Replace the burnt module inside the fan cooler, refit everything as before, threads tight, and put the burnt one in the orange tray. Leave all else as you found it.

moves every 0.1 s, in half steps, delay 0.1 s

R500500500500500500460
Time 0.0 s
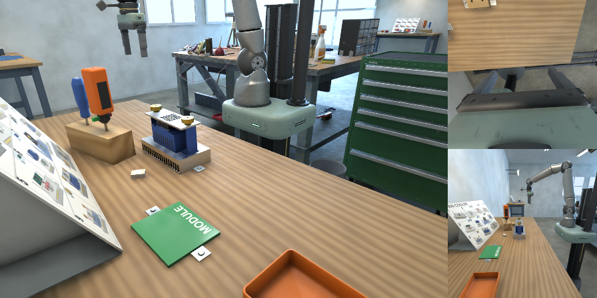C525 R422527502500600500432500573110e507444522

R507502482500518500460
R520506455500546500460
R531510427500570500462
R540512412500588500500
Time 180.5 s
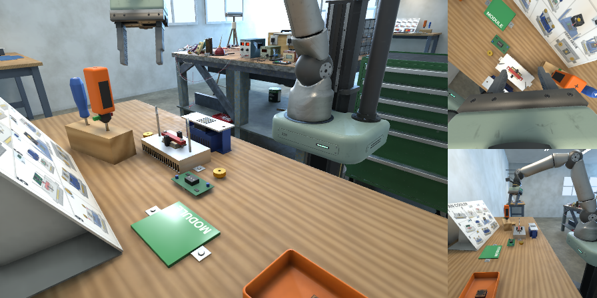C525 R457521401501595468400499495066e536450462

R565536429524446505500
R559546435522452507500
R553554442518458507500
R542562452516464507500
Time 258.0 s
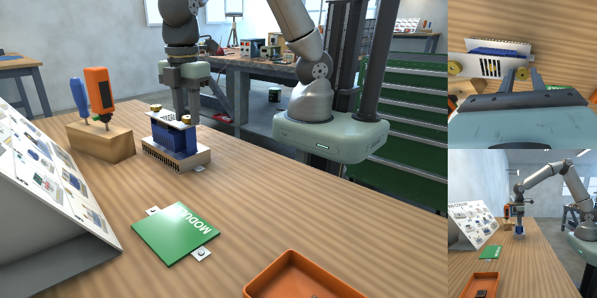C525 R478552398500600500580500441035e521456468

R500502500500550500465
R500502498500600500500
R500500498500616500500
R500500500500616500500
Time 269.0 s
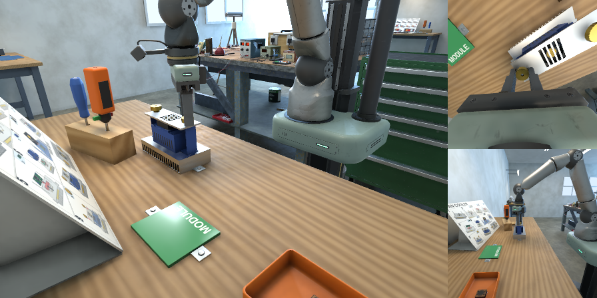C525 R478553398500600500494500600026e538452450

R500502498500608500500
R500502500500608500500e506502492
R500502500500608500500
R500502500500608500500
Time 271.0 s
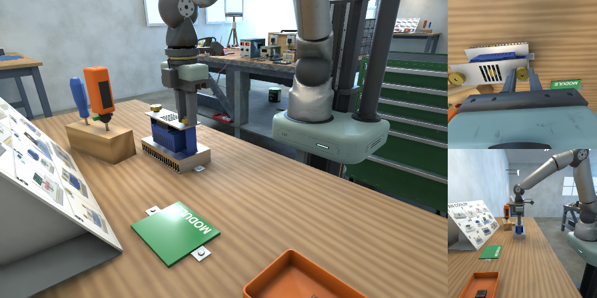C525 R478553398500600500569500428025e546453441

hold
hold
R500500500500498500511
hold
hold
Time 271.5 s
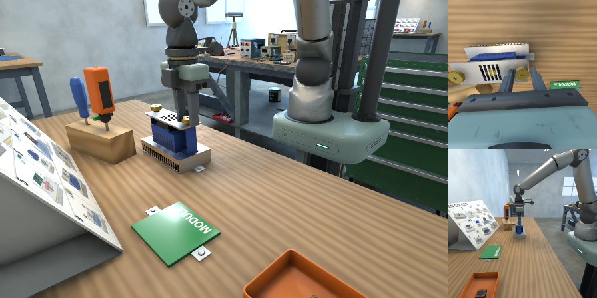C525 R478553398500600500570500429036e546453441

hold
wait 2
R500476500
R500452500
R508440506
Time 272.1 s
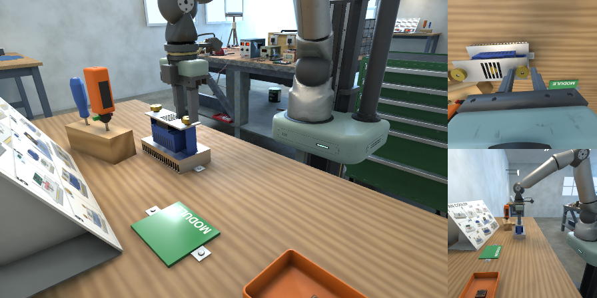C525 R478549398500600500571500429036e546452442

R513438513
R527440527
R540446538
R548448546
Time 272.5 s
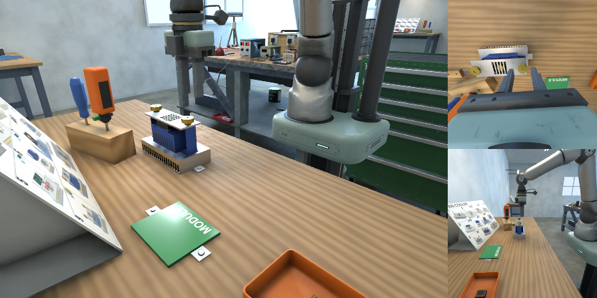C525 R483535404499600499571500429036e554446453

R546452546
R536462536
R525474523
R512488511
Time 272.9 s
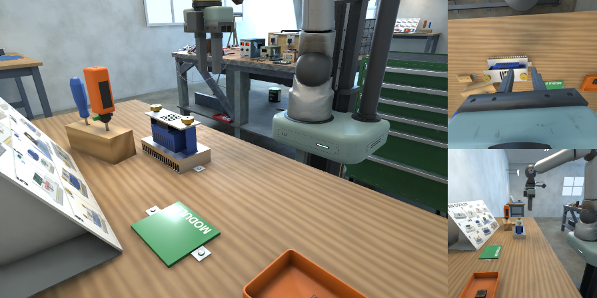C525 R491527411499600499571500429036e559443464

hold
hold
hold
hold
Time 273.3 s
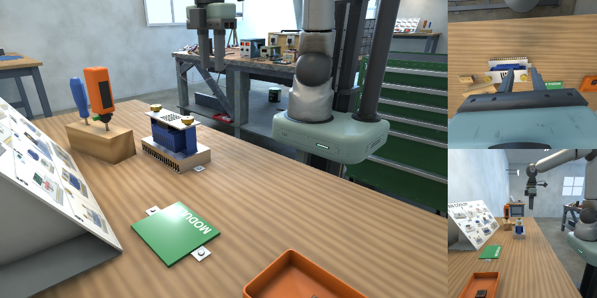C525 R492526412500600500571500429036e561443467

hold
hold
hold
hold
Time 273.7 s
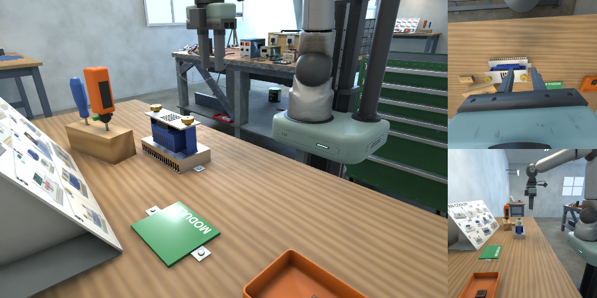C525 R492526412500600500571500429036e560443466

hold
hold
hold
hold
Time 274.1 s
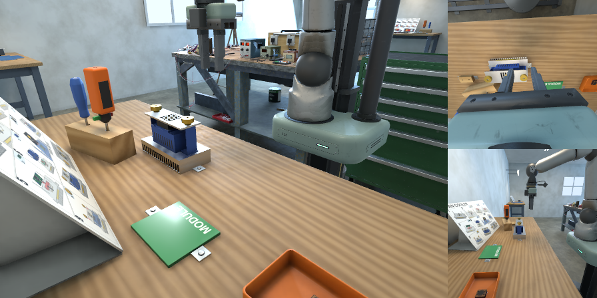C525 R492526412500600500571500429036e560443466

done
